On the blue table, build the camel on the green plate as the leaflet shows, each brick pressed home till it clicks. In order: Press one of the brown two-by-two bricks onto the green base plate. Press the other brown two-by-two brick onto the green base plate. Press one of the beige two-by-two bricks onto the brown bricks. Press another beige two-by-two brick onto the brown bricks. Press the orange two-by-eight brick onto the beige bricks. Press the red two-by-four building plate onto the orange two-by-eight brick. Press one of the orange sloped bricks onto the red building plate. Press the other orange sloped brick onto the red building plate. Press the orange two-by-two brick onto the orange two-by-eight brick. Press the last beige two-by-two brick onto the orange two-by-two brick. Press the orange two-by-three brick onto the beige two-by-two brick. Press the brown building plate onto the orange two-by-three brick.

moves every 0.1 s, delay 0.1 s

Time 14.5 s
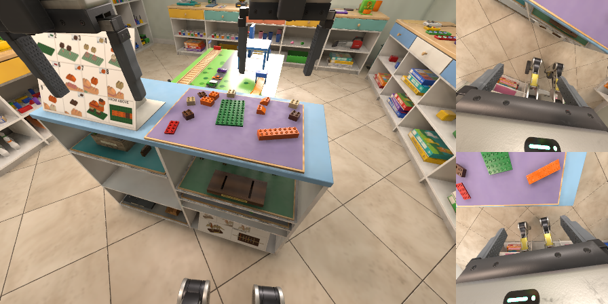C547 R522535335500600500600500493110e577493290 L453533311500600500600500493110e393491273 E504547

hold
B500500496
B500500484
B500500469
R501500500 B500500455
R501500500 L501500500 B500500444
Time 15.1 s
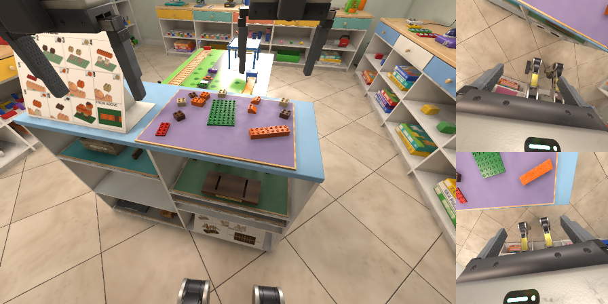C547 R522535335500600500600500493110e578493290 L453533311500600500600500493110e393491273 E504547

R501500500 B500500436
R501500500 L501500501 B500500432
B500500431
B500500435
B500500443
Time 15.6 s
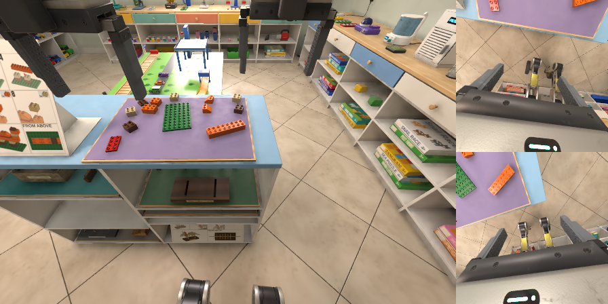C547 R523535335500600500600500493110e578493290 L454533311500600500600500493110e393491274 E504547

B500500454
B500500466
L499500499 B500500481
R499500500 B503500491
R498500500 B512500485
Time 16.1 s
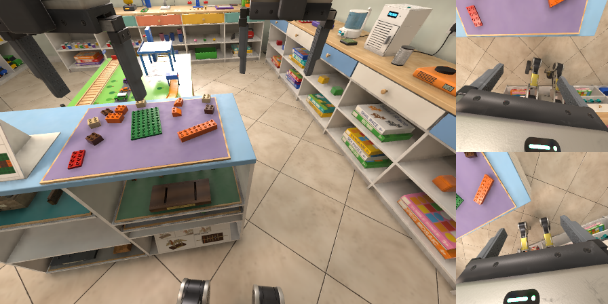C547 R523535335500600500600500493110e578493291 L454533311500600500600500493110e393491274 E504547

B525499467
R502501502 B537498451
B544498442
L501500501 B546498440
B541498445
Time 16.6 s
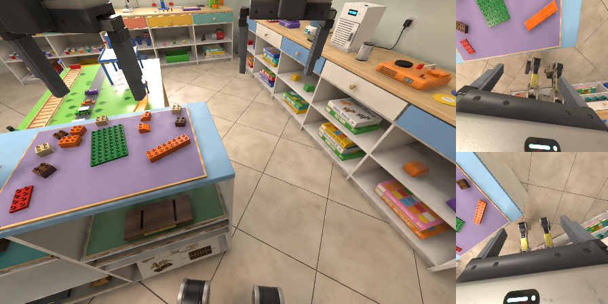C547 R523535335500600500600500493110e578493290 L454533311500600500600500493110e393491273 E504547

B532498457
B520499473
L499500498
R498499499 L498500498
hold
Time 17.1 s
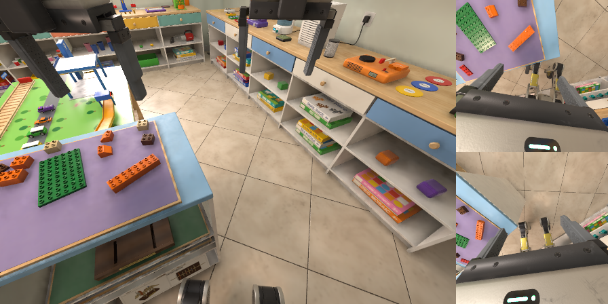C547 R522535335500600500600500493110e578493290 L454533311500600500600500493110e393491273 E504547

hold
R501501501
hold
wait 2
E512496
E538488
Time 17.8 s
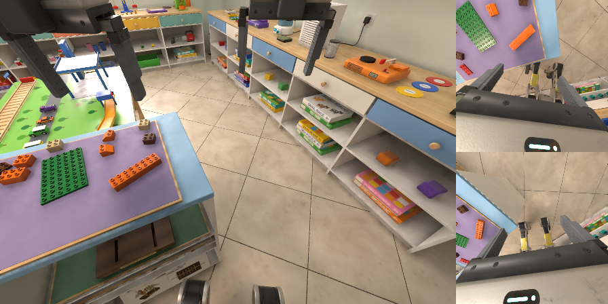C547 R523535335500600500600500492110e578493290 L454533311500600500600500492110e393491274 E504547

E571478
E598471
E608467
E599470
E572478
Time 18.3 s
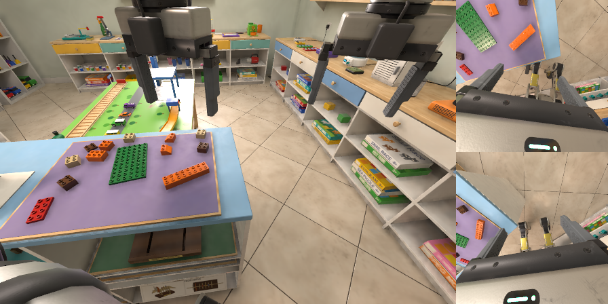C540 R564537315500600500587500451110e595495251 L491536322500600500587500451110e421493313 E529539

hold
hold
hold
hold
hold
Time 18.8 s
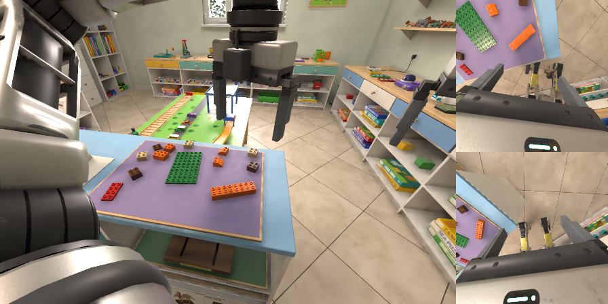C536 R579539301500600500576500436110e598497232 L509537321500600500576500436110e438495327 E540536

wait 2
L503510509500499500460
L506521519500497500460
L508531527500497500460
L510537532500497500476
L511539535500496500500e510512509
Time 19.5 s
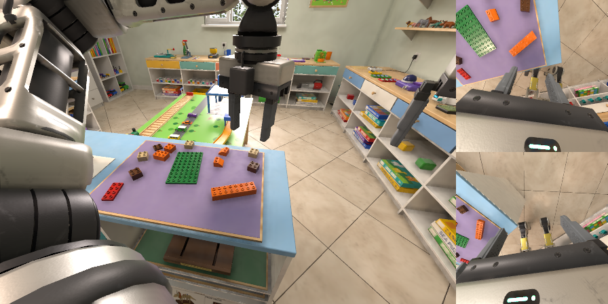C536 R579539301500600500576500436110e598497232 L512548330500600500579500438047e441500331 E540536

L510539535501496500500
L510539534501496500500
L511540533500496500500
L511541533500497499500
L510541532501497499500e517514508
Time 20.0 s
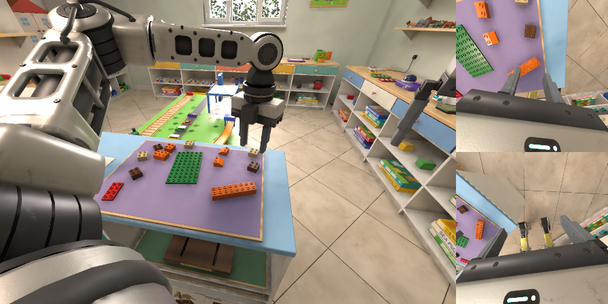C536 R579539301500600500576500436110e598497232 L518570349499600499583500445046e449508336 E540536

L509539529501496500500
L509536525501496500500
L507529518
L504520510501499499500
L502509504
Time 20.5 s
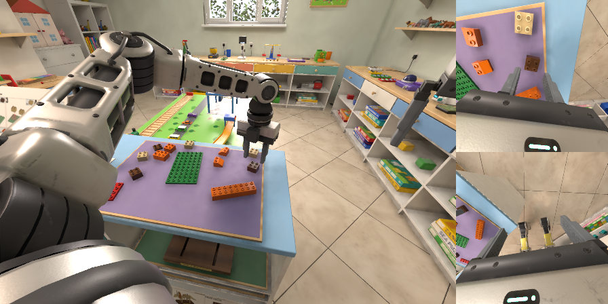C536 R579539301500600500576500436110e598497232 L522589362499600500586500449046e457516339 E540536

L501503501500499500500
L500500500
hold
hold
hold
L500512500
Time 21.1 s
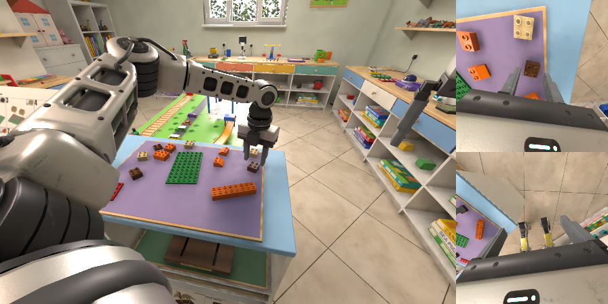C536 R579539301500600500576500436110e598497232 L522591363500600500587500450046e457516339 E540536

L499522500
L499518500
L500507501500500499460e499509502
L500501500500500499460
L499500500500500500466
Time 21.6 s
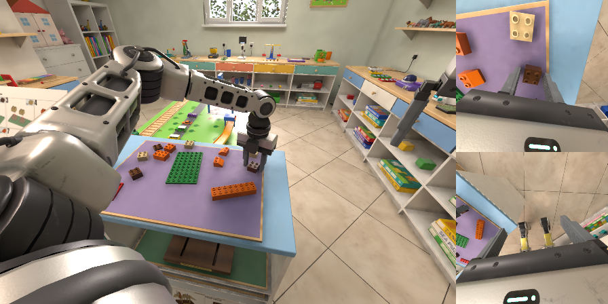C536 R579539301500600500576500436110e598497232 L522597363500600500587500450031e457521340 E540536

L500500500
L499498500500499500500
L493487499500496500500
L484476497500493500500
L466476494500491500500
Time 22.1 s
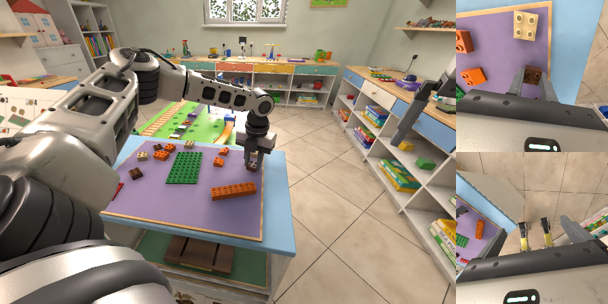C536 R579539301500600500576500436110e598497232 L519593363500600500589500454031e452518339 E540536

L449482492500489500500
L441489491499487500500
L440495490499486501500
L439500490500486501500
L439503490500487501500
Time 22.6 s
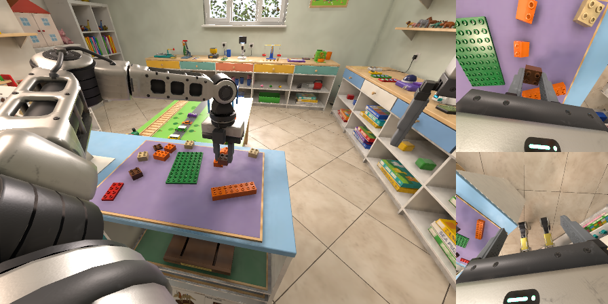C536 R579539301500600500576500436110e598497232 L491586358501600500597500476031e421524329 E540536

L443507490499488501500
L450511492499488501500
L466515495500490501500
L482516497500493501500
L493510499
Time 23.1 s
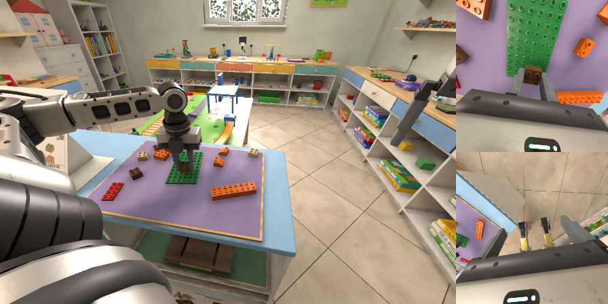C536 R579539301500600500576500436110e598497232 L466592354500600500600500497031e404536316 E540536

L497504500500499500500
hold
hold
L501502500
L501505500
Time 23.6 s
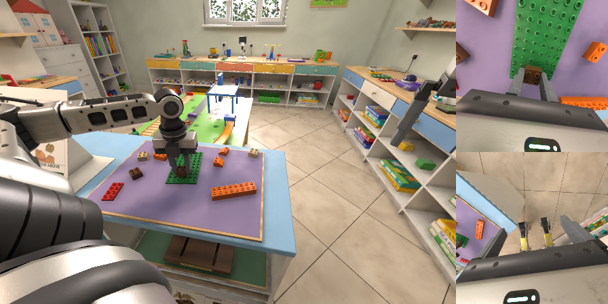C536 R579539301500600500576500436110e598497232 L464594354500600500600500499031e403536315 E540536

L500511501
L500515501
L500508500
L499503500
L499502500
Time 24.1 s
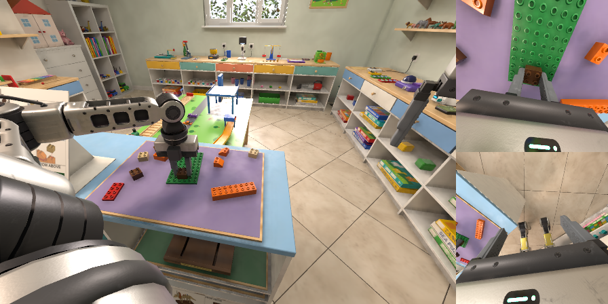C536 R579539301500600500576500436110e598497232 L465596354500600500600500499031e404536316 E540536

hold
L500501500
hold
L500502500500500500510
L500502500500500500506
hold
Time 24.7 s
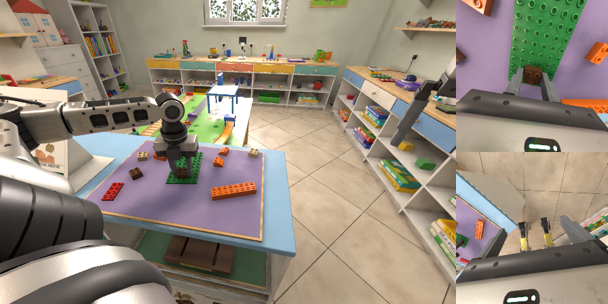C536 R579539301500600500576500436110e598497232 L464596354500600500600500499037e404536316 E540536

hold
L500497500500500500516
L499486500500498500500
L495476500500495500500
L476479501500488500500
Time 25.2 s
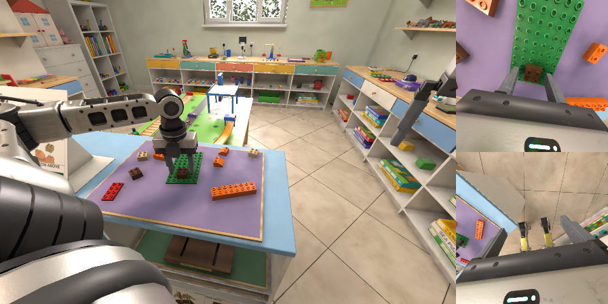C536 R579539301500600500576500436110e598497232 L463591354500600500600500502053e403536315 E540536

L457489502500479500494
L448499501500474500500
L448505501500472500500
L451507501499472500500
L456508501499474500500
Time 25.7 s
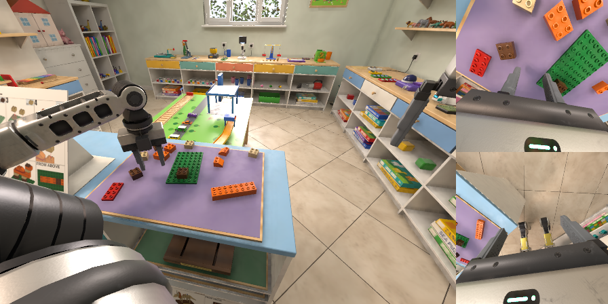C536 R579539301500600500576500436110e598497232 L437589354501600500588499548047e393546298 E540536

L466507501500479501500
L477505501500486501500
L488502501500493501500
hold
hold
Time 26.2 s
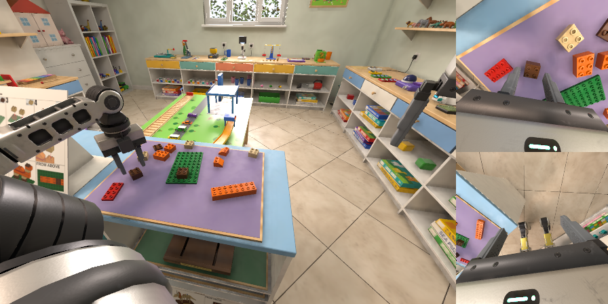C536 R579539301500600500576500436110e598497232 L426592355500600500574500567047e391548293 E540536

L501500500500500500500
L500502500
L500511499
L500518499e500504497
L500514500
L500506501501500500460
